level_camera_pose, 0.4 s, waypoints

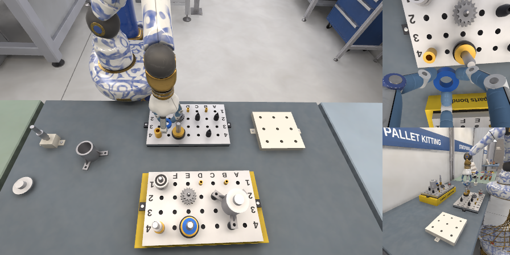R -60 528 349, -1 100 1, 84 1 -54, 32, tips 0 -23 146, 20 12 146, -21 13 146. Base. Camera 1525, 4 85 53, 100 -5 0
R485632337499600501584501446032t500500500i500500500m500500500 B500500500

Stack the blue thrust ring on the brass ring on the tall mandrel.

R495633340499600500584501445017t500516492i479487488m521488489
